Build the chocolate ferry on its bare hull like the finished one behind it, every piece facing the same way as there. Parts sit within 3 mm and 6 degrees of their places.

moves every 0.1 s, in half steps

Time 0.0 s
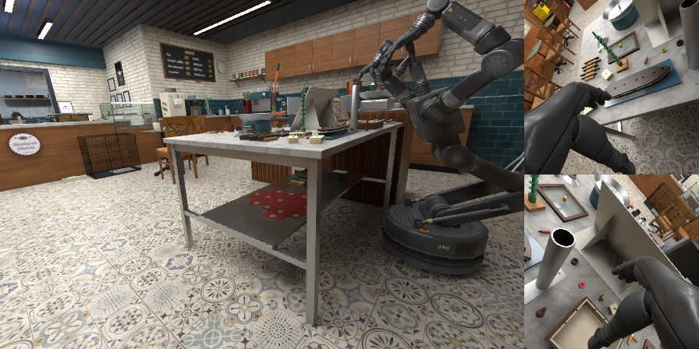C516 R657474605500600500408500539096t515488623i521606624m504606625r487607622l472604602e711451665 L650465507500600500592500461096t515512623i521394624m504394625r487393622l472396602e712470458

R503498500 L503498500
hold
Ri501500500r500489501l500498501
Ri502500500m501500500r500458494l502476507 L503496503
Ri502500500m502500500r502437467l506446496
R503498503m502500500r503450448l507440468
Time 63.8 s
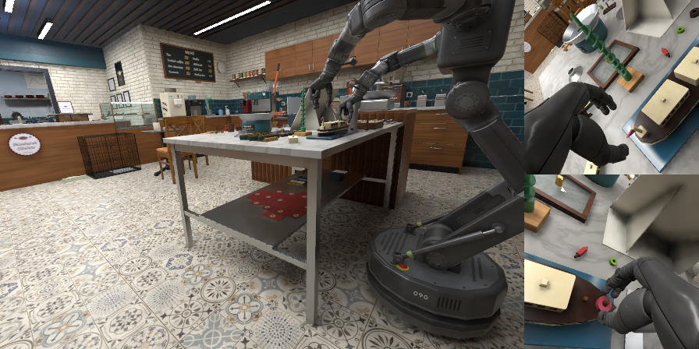C516 R616520565497600498443500582027t514523625i524564626m506566625r490543556l478542551e687445596 L569501510500600501551500414056t515489624i524418625m507418625r490460566l479461559e581441410

R503410503500512500500t501487499i499517499m500516500r500499504l500499504
R504388507500518500500t500485500i500517500m500517500r500497504l501498504
R506376511500522500500t500487500i500514500m500514500r500498504l501498503
R510382515500522500500t500493500l501499503
R512398517501518499500
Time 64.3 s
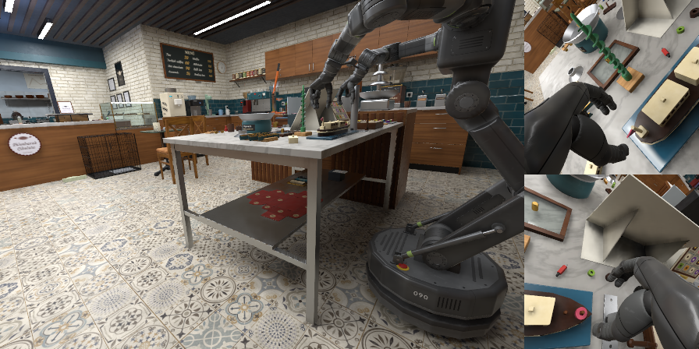C516 R616494567496600498455500589070t515504625i524589625m506588626r490539564l479538558e688431598 L569501510500600501551500414056t515489624i524418625m507418625r490460566l479461559e581441410

R513414521501514499500r500500502l500500501
R514428522499512499500l500500501
R516434527500514500500r500501501
R520430536500516500500r500501501
R526424551500516500500
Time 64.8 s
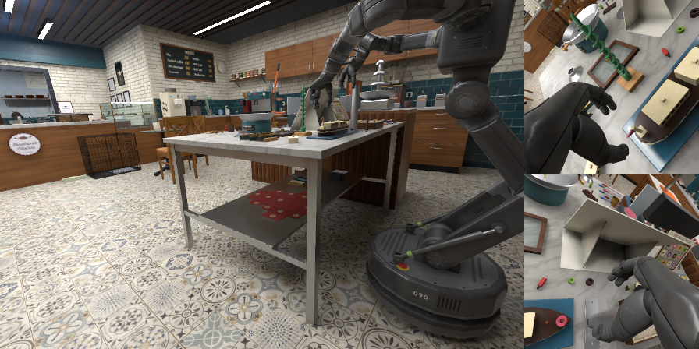C516 R619475574497600499467500594071t515503624i524590625m506589626r490540566l479539559e692422599 L569501510500600501551500414056t515489624i524418625m507418625r490460566l479461559e581441410

R538424573501520499500
R548428594501522499500
R557450608500524500500
R560470617500524500500
R563490619500524500500
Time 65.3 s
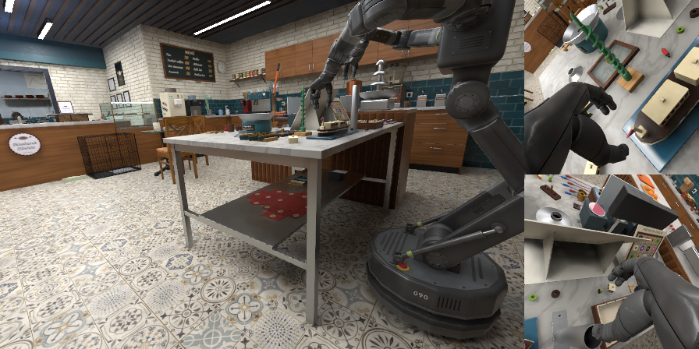C516 R630461597497600499485500599071t515503624i524590625m506589626r490540566l479539559e708416604 L569501510500600501551500414056t515489624i524418625m507418625r490460566l479461559e581441410

R564500621501524499500
R568512616501524499500
R571522614501524499500
R574532608500526500500
R575540604500526500500
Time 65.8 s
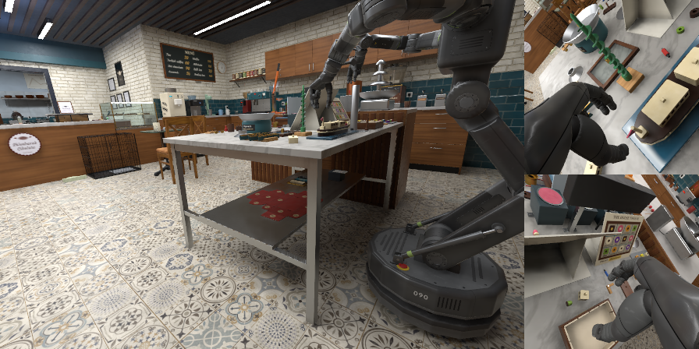C516 R646465626498600499506501600071t515503624i524590625m506589626r490540566l479539559e725421607 L569501510500600501551500414056t515489624i524418625m507418625r490460566l479461559e581441410

R578552595501524499500
R579562588501524499500
R580570581501524499500
R580576572501524499500
R579582568500524500500
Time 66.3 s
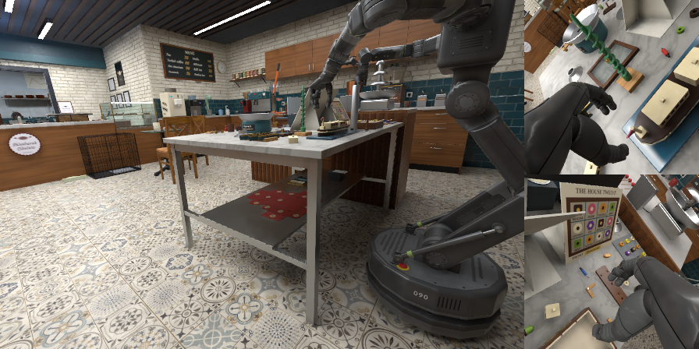C516 R665481649499600500527501596071t515503624i524590625m506589626r490540566l479539559e736428608 L570501510500600501551500414056t515489624i524418625m507418625r490460566l479461559e581441410

R580584567501524501500
R579584565500524500500e520520497
R580584564501524499500
R579582565501524499500
R579582565501524499500
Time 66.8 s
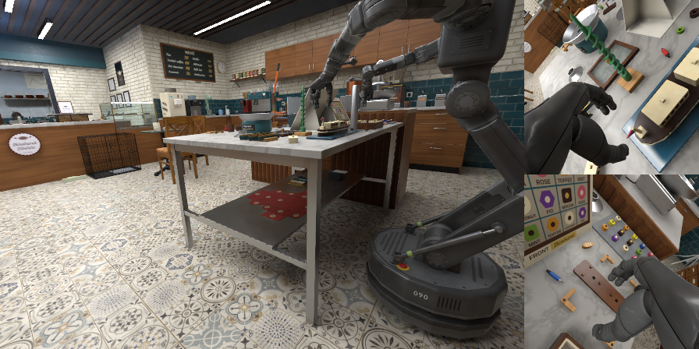C516 R684503666499600500546501589071t515503624i524590625m506589626r490540566l479539559e741435607 L570501510500600501551500414056t515489624i524418625m507418625r490460566l479461559e581441410

R579582565501524499500
R574580561500524500500
R559576549501520501500
R542566535503516500500
R523552519501510499500
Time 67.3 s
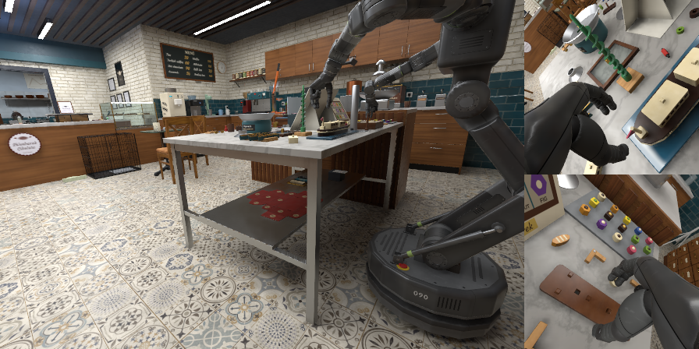C516 R700523681500600500562500579071t515503624i524590625m506589626r490540566l479539559e735444607 L570501510500600500551500414056t515489624i524418625m507418625r490460566l479461559e581441410

R510534507500506500500
R500516500
hold
hold
hold
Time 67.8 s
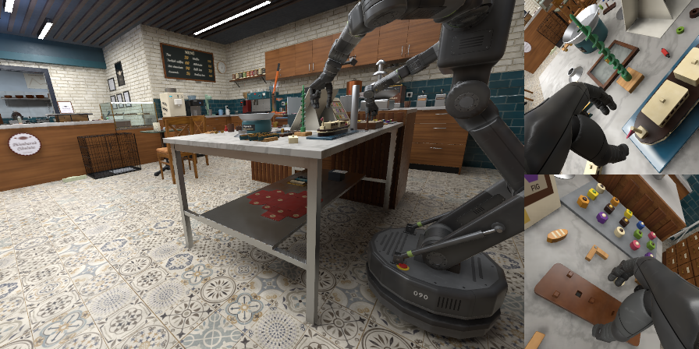C516 R701528682500600500564501577071t515503624i524590625m506589626r490540566l479539559e732447607 L570501510500600500551500414056t515489624i524418625m507418625r490460566l479461559e581441410

hold
hold
R499494496
hold
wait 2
R500506494
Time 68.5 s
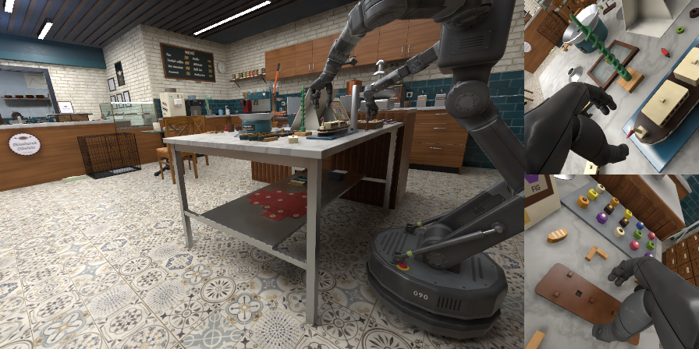C516 R701528682500600500564500577071t515503624i524590625m506589626r490540566l479539559e732447607 L570501510500600500551500414056t515489624i524418625m507418625r490460566l479461559e581441410

R498516490501500499500
R497526492
R499530496
R501526499
R500516497
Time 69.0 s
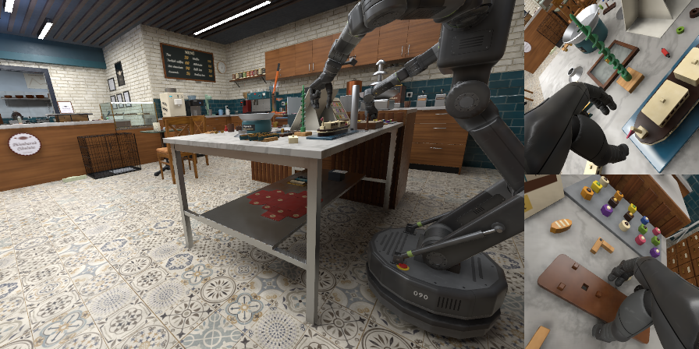C516 R701534681500600500564500577071t515503624i524590625m506589626r490540566l479539559e730450606 L570501510500600500551500414056t515489624i524418625m507418625r490460566l479461559e581441410

hold
hold
R501500499t500503500i500497500m500497500
Rt500505500i500495500m500495500
Rt500505500i500495500m500495500
Rt500505500i500495500m500495500
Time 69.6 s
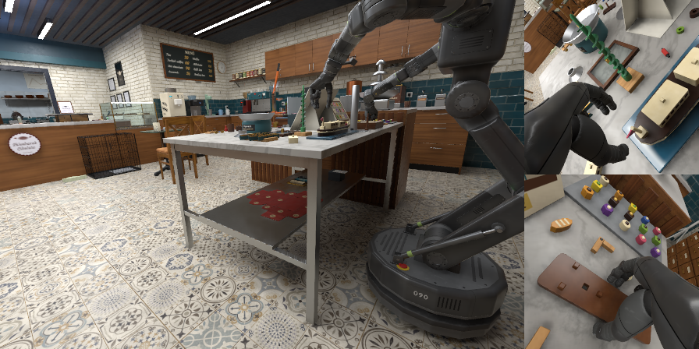C516 R701535681500600501564499577065t515506624i524585625m506587625r490540566l479539559e729450606 L570501510500600501551500414056t515489624i524418625m507418625r490460566l479461559e581441410

Rt500505500i500495500m500495500
Rt500505500i500495500m500495500
Rt500505500i500499500m500495500
Rt500505500i500501500m500495500
Rt500505500m500495500
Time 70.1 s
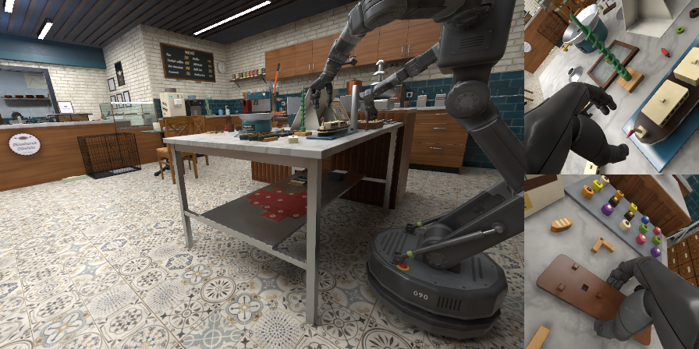C516 R701535681500600500564500577057t515510624i524582625m506581625r490540566l479539559e729450606 L570501510500600501551500414056t515489624i524418625m507418625r490460566l479461559e581441410

Rt500499500m500495500
Rt500504500i500498500m500498500
Rt500509500i500495500m500497500r500500498l500501498
Rt501514499i499494500m500496499r500500497l501500497
Rt501513499m500495499r500500497l501501497
Rt501513499i500494500m500493499r500500497l501501498
Ri500493499r500500497l501501498
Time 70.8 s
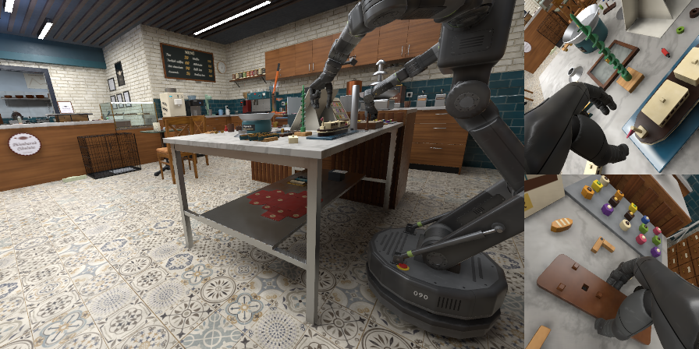C516 R701535681500600500564500577054t515512624i523580626m507580625r490540563l479540556e729450606 L570501510500600501551500414056t515489624i524418625m507418625r490460566l479461559e581441410

Rr500500497l500500498
hold
R501494499i499495500r500500497l500500498 L496494496500498500500
R500484497 L490486490500494500500
R500468494500498500500 L476474479500486500500
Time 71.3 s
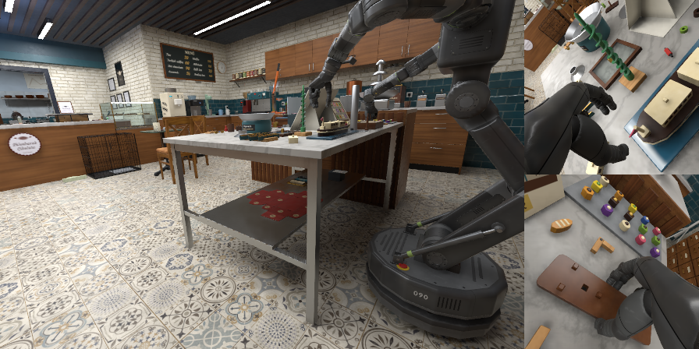C516 R701533681500600500564500577053t515512625i523580626m507580625r490540558l479540553e730450606 L568499509500600500553500415056t515489624i524418625m507418625r490460566l479461559e581440410

R501450490500494500500i500494499r500501498l500501499 L461460465500480500500
R497436469500488500500 L447448454499472501500
R491432435501480501500 L437438447499466501500
R483440403501474501500r499501499l500501499 L437440450500466500500
R481458381500472500500 L446450456500472500500
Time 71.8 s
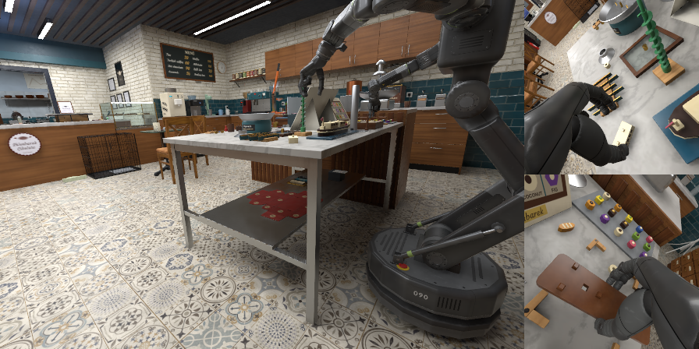C516 R699520667500600501552499586053t515512625i524580625m507580625r490541556l478542551e745441606 L555486498500600500572500431056t515489624i524418625m507418625r490460566l479461559e584436403

R477470372499472499500 L458470465500480500500
R477476366497472500500r500502499 L474494478
R477478369497472500500 L486506489499496501500
R477480366497470500500 L494506494
R477480369499470499500
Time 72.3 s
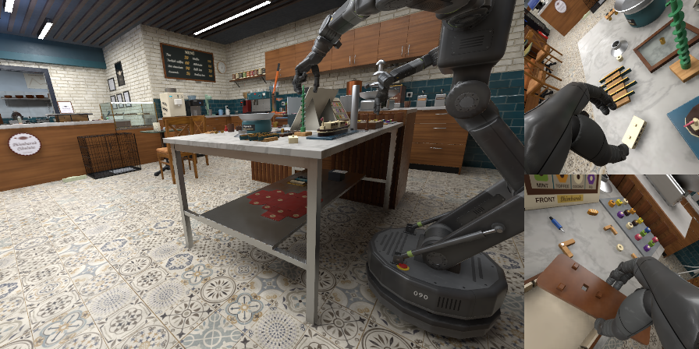C516 R694514634500600501529499596053t515512625i524580625m507580625r490543555l478542551e759437602 L550485494500600499577500436056t515489624i524418625m507418625r490460566l479461559e585435401

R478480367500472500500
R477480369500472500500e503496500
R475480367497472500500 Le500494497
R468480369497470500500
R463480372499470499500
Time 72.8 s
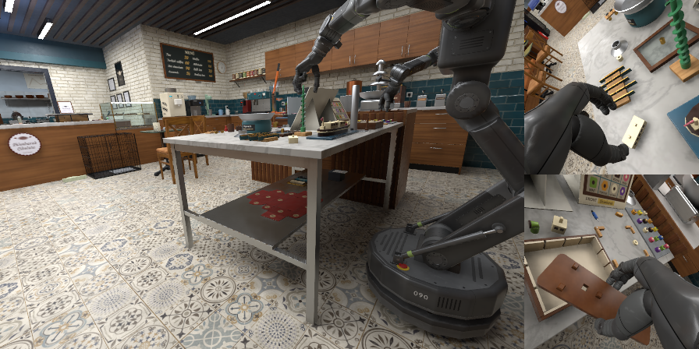C516 R688509602500600501505499600053t515512625i524580625m507580625r490543555l478542551e759437602 L550485494499600499577500436056t515489624i524418625m507418625r490460566l479461559e585435401

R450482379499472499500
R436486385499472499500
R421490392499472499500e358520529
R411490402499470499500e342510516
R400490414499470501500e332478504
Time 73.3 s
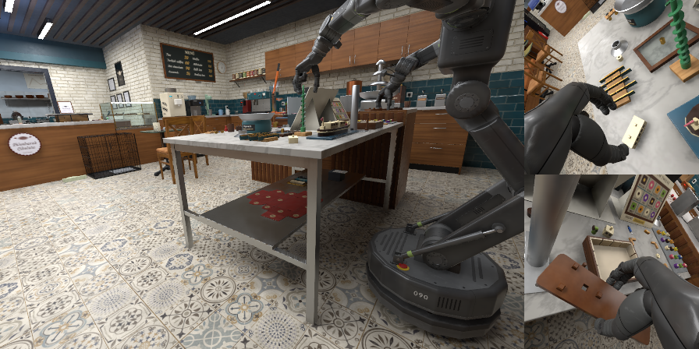C516 R671506575500600501480499598053t515512625i524580625m507580625r490543555l478542551e730442608 L550485494499600499577500436056t515489624i524418625m507418625r490460566l479461559e585434401

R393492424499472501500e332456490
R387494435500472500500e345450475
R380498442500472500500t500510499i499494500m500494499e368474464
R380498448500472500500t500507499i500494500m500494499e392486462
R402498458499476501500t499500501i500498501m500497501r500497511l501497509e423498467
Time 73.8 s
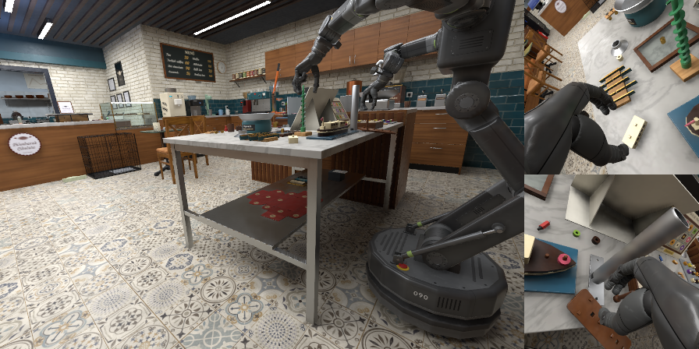C516 R642506559500600501458499591027t516528623i523570625m507570624r490543556l478542551e694434601 L549485494500600499577500436056t515489624i524418625m507418625r490460566l479461559e585435401

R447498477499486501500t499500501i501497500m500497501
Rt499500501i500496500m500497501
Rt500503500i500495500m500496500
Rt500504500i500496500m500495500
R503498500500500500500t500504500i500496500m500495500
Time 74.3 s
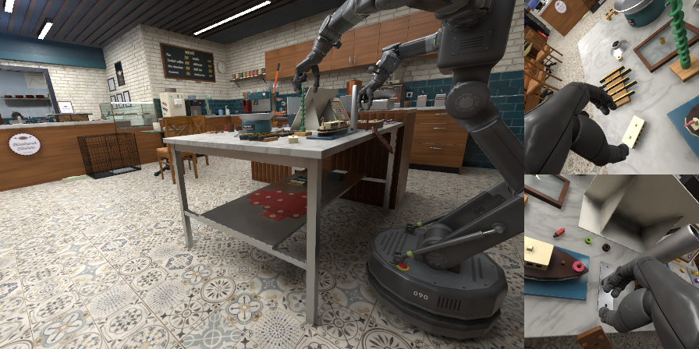C516 R638506557500600501454499589021t515529624i524565625m507564625r490540566l479539560e689434598 L550485494499600499577500436056t515489624i524418625m507418625r490460566l479461559e585435401

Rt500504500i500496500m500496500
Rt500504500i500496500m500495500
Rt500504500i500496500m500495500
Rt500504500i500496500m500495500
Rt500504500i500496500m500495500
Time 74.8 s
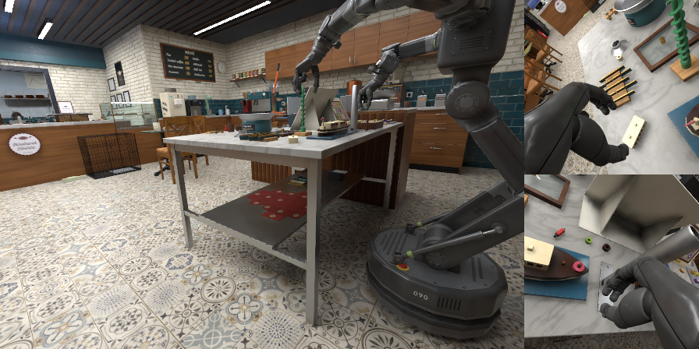C516 R638506557500600501454499589008t515535624i524559625m507557625r490540566l479539560e689434598 L550485494500600499577500436056t515489624i524418625m507418625r490460566l479461559e585435401

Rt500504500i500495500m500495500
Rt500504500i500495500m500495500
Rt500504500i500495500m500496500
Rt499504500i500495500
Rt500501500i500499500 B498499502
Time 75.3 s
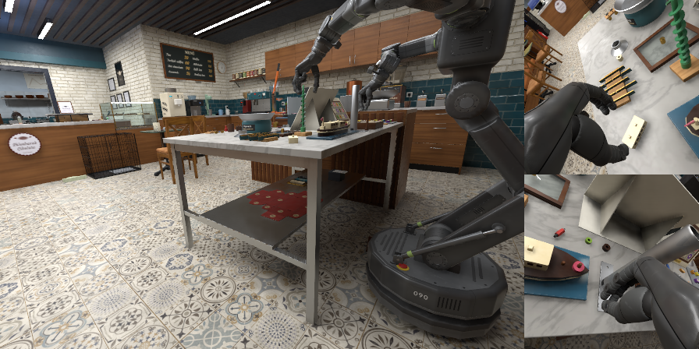C516 R638506557500600501454499589000t515540625i524552626m507551625r490540566l479539560e689434598 L550485494500600499577500436056t515489624i524418625m507418625r490460566l479461559e585435401

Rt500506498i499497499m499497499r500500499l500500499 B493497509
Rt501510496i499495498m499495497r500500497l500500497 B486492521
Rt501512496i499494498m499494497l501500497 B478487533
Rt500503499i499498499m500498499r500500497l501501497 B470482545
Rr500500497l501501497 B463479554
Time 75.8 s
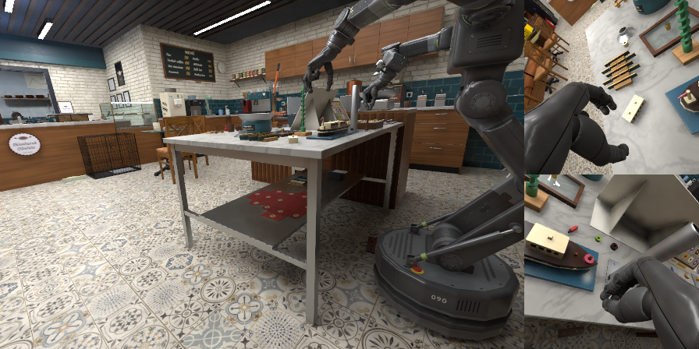C516 R642506548500600501445500583000t515542624i524551625m506550625r490540563l479539556e688434596 L561485476500600499584500445056t515489624i524418625m507418625r490460566l479461559e602435390

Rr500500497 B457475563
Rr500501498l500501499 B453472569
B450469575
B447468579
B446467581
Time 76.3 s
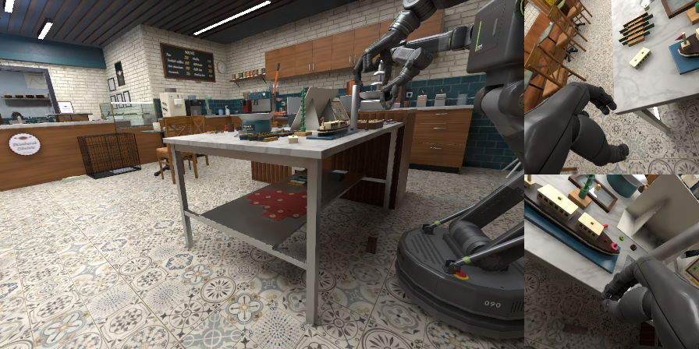C516 R656506529500600501424500566000t515542624i523551625m506550625r490541560l479541555e688434588 L597485438500600499595500469056t515489624i524418625m507418625r490460566l479461559e658435367

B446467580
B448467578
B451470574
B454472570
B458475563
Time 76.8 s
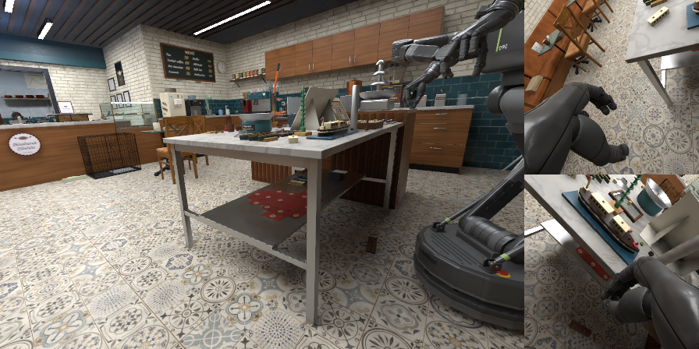C516 R676506515500600501410499543000t515542624i523551625m506550625r490541560l479541555e690434579 L644485411500600499600500496056t515489624i524418625m507418625r490460566l479461559e723435358

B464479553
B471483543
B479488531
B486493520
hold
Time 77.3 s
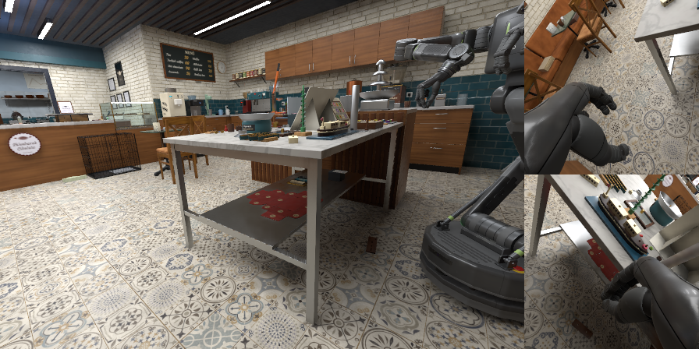C516 R686506510499600500405499531000t515542624i523551625m506550625r490541560l479541555e692434575 L667485403500600499600500509056t515489624i524418625m507418625r490460566l479461559e756435361

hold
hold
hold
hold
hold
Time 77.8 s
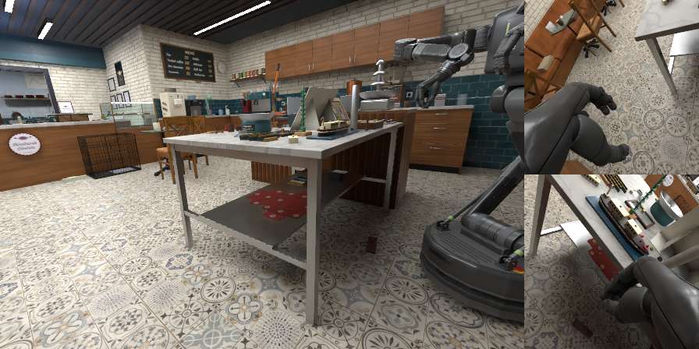C516 R685506510500600501405500531000t515542624i523551625m506550625r490541560l479541555e692434575 L666485403500600499600500509056t515489624i524418625m507418625r490460566l479461559e756435361

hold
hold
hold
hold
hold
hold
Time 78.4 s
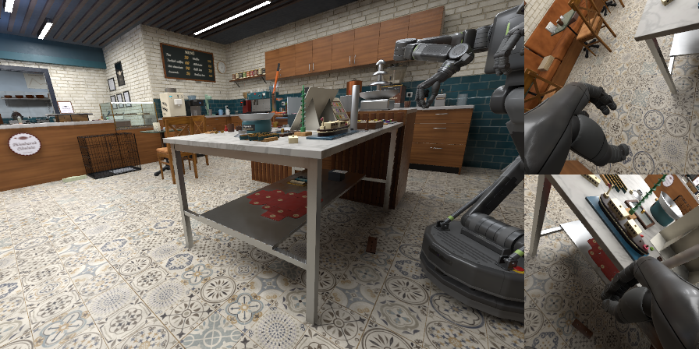C516 R685506510500600501405499531000t515542624i523551625m506550625r490541560l479541555e692434575 L666485403500600499600500509056t515489624i524418625m507418625r490460566l479461559e757435361

R503500500499502499500
R506506497496506496500
R507514493489512492500
R511524489483520486500e501518501
R517532483476528482500e503524500
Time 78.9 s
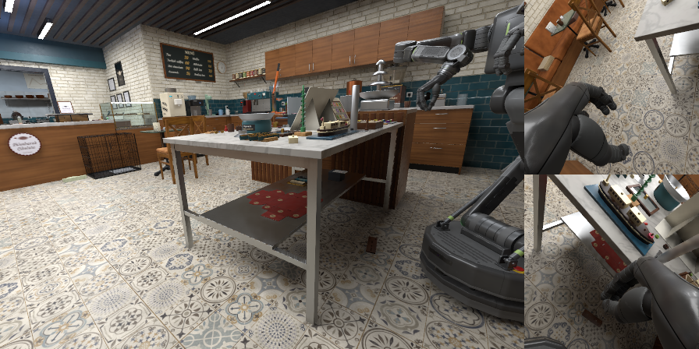C516 R687509507507599492409509540000t515542624i523551625m506550625r490541560l479541555e693437575 L666485403500600499600500509056t515489624i524418625m507418625r490460566l479461559e757435361

R521538476471536478500e503530503
R522544471468544472500e506540503
R526548467466554467500e507546504
R529552461463566461500e510552507
R529552456461576457500e514558508
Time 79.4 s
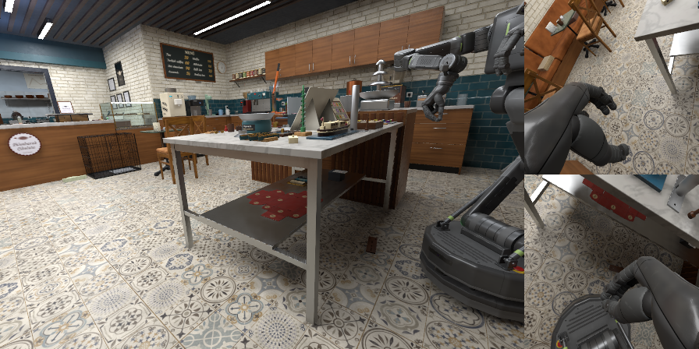C516 R694521497522588458443546568000t515542624i523551625m506550625r490541560l479541555e694447576 L666485403500600499600500509056t515489624i524418625m507418625r490460566l479461559e757435361

R526550453460586452500e519562510
R525550452462596447500e523566511
R521550453465606441500e527568512
R512548453469614434500e531570511
R504548456473622427500e538572512
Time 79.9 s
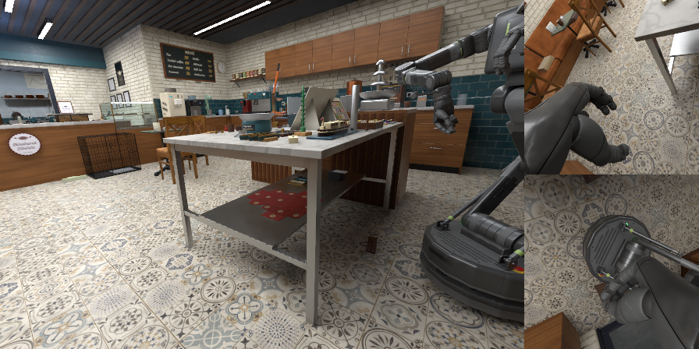C516 R698533483503563422538571559000t515542624i523551625m506550625r490541560l479541555e700463578 L666485403500600499600500509056t515489624i524418625m507418625r490460566l479461559e757435361

R494550463478628420500e544572512
R485554475482632415500e550570515
R474562489487636410500e554570516
R468570505490640401500e560568516
R462580522491642397500e564566517
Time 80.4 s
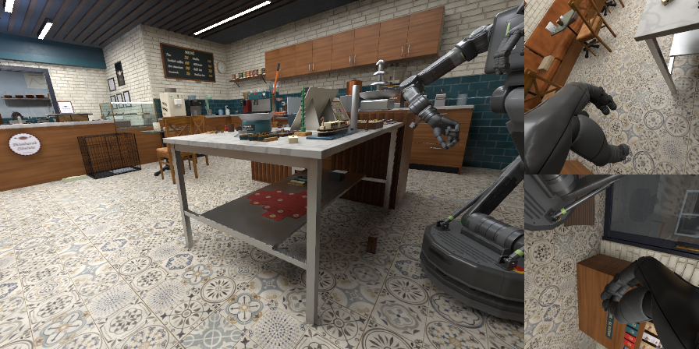C516 R691549480465570438592512462000t515542624i523551625m506550625r490541560l479541555e712481581 L666485403500600499600500509056t515489624i524418625m507418625r490460566l479461559e757435361

R461588537490644398500e565558519
R460594553489640405500e564548520
R463594567492634417500
R469596584493628427500
R476598599493624435500
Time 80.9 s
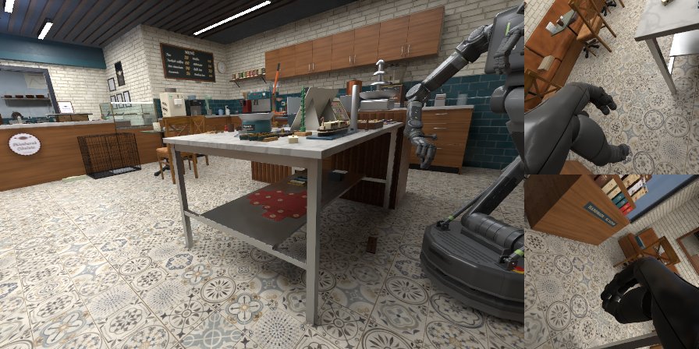C516 R681573496476593472491469405000t515542624i523551625m506550625r490541560l479541555e726491586 L666485403500600499600500509056t515489624i524418625m507418625r490460566l479461559e757435361

R486602618495622442500
R499600630496618449500
R512596640498614456500e547516518
R522588647501608465500e543512516
R532580648504602470500e538510515
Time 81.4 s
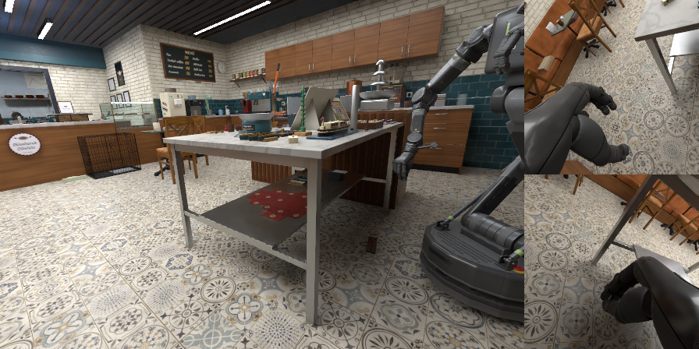C516 R683597530495599484409489461000t515542624i523551625m506550625r490541560l479541555e738496591 L666485403500600499600500509056t515489624i524418625m507418625r490460566l479461559e757435361

R543572648507594476500e537508514
R549558639508584483500e533506512
R551546628511576489500e528504511
R554536617511568491500e524504510
R552528601511556494500e521504507
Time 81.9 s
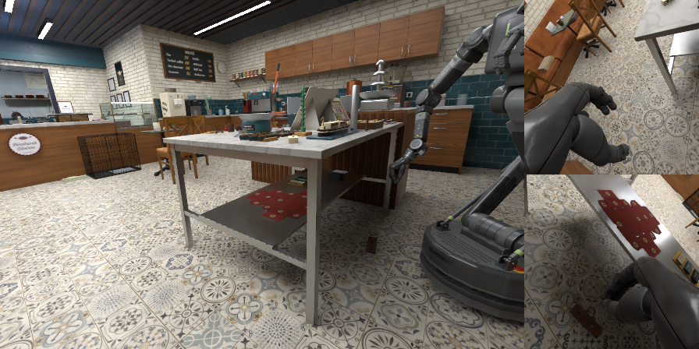C516 R695611563500600493404502527000t515542624i523551625m506550625r490541560l479541555e746498594 L666485403500600499600500509056t515489624i524418625m507418625r490460566l479461559e757435361

R544518587511546497500e518502507
R536512566510536498500e513502504
R528508549507526498500
R520504531506516500500
hold
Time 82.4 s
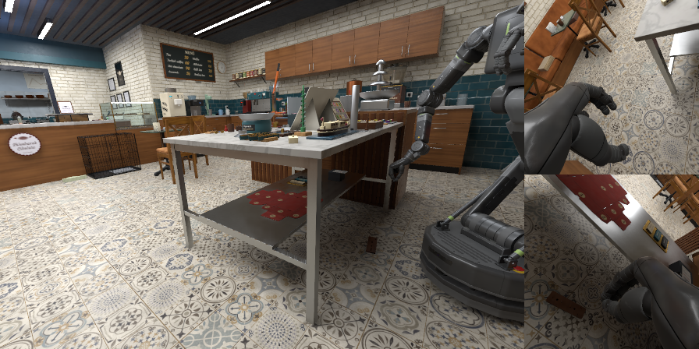C516 R702613577499600500414500550000t515542624i523551625m506550625r490541560l479541555e749498596 L666485403500600499600500509056t515489624i524418625m507418625r490460566l479461559e757435361

R500500503501502499500
R499500499
hold
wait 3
R499500501
R499502501
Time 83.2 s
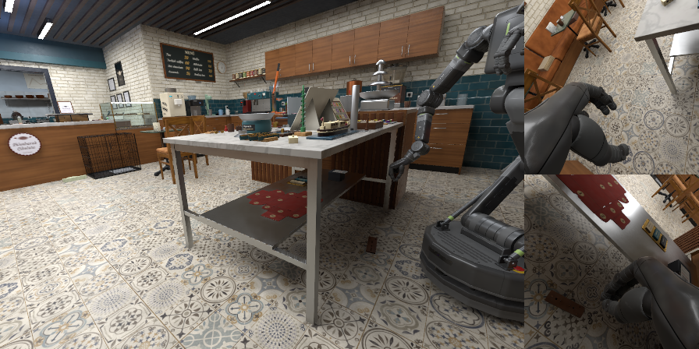C516 R702613577500600500414500551000t515542624i523551625m506550625r490541560l479541555e749498596 L666485403500600499600500509056t515489624i524418625m507418625r490460566l479461559e757435361

R499502501
hold
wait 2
R500500500 L500502500
R501508501e511512500 L500508500e500516500
R501516501e520524500 L500516500e500530500
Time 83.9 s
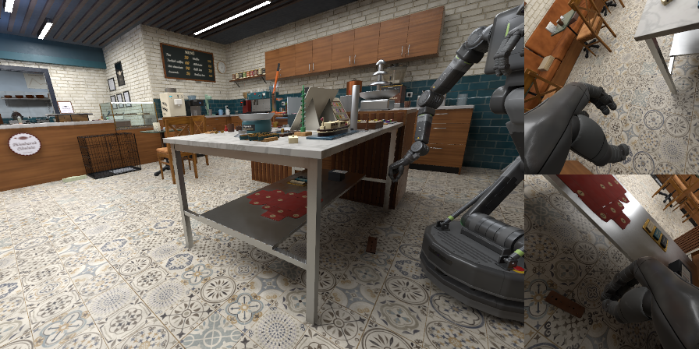C516 R702615577500600500414500551000t515542624i523551625m506550625r490541560l479541555e750499595 L666486403500600499600500509056t515489624i524418625m507418625r490460566l479461559e757435361

R501526501e524536501 L499526501e499542499
R500532500e521542501 L499532501e499548499
R503542500e523550500 L499540501e499556499
R500546500e520554497 L500546500e499558499
R500552500e517558491 L500554500e499560499
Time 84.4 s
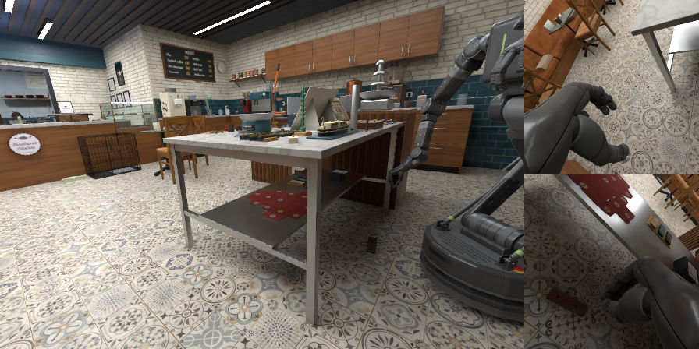C516 R702625577500600500414500551000t515542624i523551625m506550625r490541560l479541555e755510595 L666496403500600499600500509056t515489624i524418625m507418625r490460566l479461559e756448361

R501556501e514558488 L499556501e497560497
R501554501e513556490 L499554501e496558499
R501546501e511550497 L499546501e496552499
R501544501e510550498 L499544501e497550497
R500540500500500500500e509546503 L501540501500500497500e497548497
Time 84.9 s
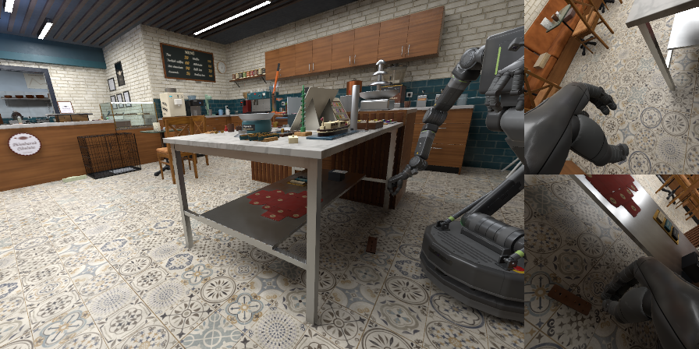C516 R703637578500600500414500551000t515542624i523551625m506550625r490541560l479541555e758523593 L666509403500600499600500509056t515489624i524418625m507418625r490460566l479461559e756462361

R501544499e507548501 L500544500e496550496
R501546499e507550498 L500546500e496552496
R501546501e508550500 L499546501e497554497
R500542500e507548504 L499542501e496550496
R501544501501500499500e506548503 L499544501e496552496
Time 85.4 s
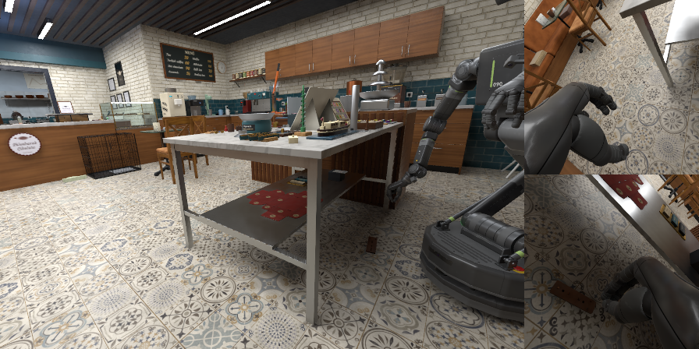C516 R703649577501600500414501551000t515542624i523551625m506550625r490541560l479541555e760536593 L666521403501600499600499509056t515489624i524418625m507418625r490460566l479461559e755475360

R501544501e507548501 L499546501e496552496
R501548501e507550498 L500548500e496552496
R501546499e507550501 L500544500e496550496
R501548499e506552500 L500546500e496552496
R500544500e506548503 L499544501e496550496
